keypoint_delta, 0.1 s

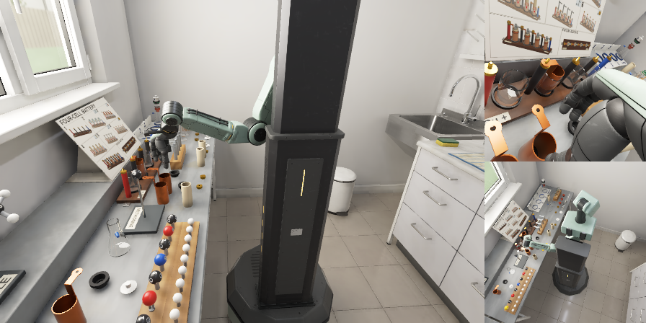R -335 471 973, -1 100 0, -59 0 81, 64, tips 19 15 149, 31 98 149, 8 98 150, -13 49 79. Base. Camera 627, 0 44 90, 100 -1 0

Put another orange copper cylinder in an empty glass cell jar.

R502502497503499496502500507t500500500i500500500m500500500r500500500 B500500500
